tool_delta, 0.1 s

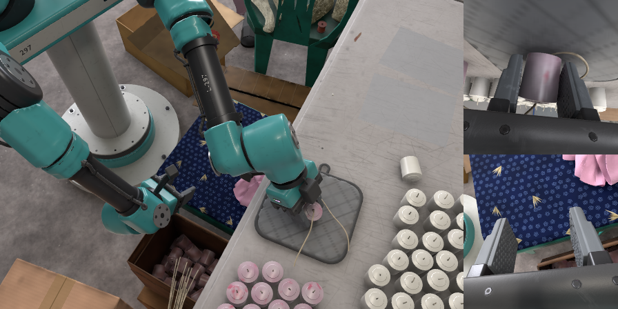R -152 972 459, 52 57 63, 77 0 -63, 57. L 132 775 313, 40 86 -31, 62 0 79, 38. Camera 1556, -2 87 49, 100 2 0

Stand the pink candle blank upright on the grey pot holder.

R500500500 L500500500500500500495
